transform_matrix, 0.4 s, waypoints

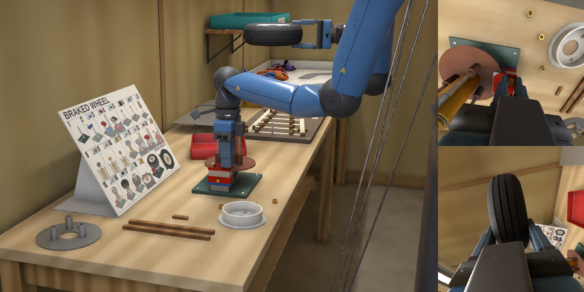R 334 -493 402, 100 5 0, 0 0 -100, 68. L 465 44 98, 0 0 -100, 11 99 0, 18. Camera 179 1456 556, 21 -94 -28, -98 -21 -1
right matrix: 0.051 -0.003 0.999 0.334 -0.999 -0.002 0.051 -0.493 0.002 -1.000 -0.003 0.402; gripper: 0.068
left matrix: -0.994 0.110 -0.002 0.465 0.110 0.994 0.002 0.044 0.003 0.002 -1.000 0.098; gripper: 0.018

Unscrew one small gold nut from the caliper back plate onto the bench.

right matrix: 0.053 0.016 0.998 0.333 -0.999 -0.001 0.053 -0.491 0.002 -1.000 0.016 0.404; gripper: 0.058
left matrix: -0.994 0.107 -0.002 0.464 0.107 0.994 0.001 0.044 0.002 0.001 -1.000 0.098; gripper: 0.000
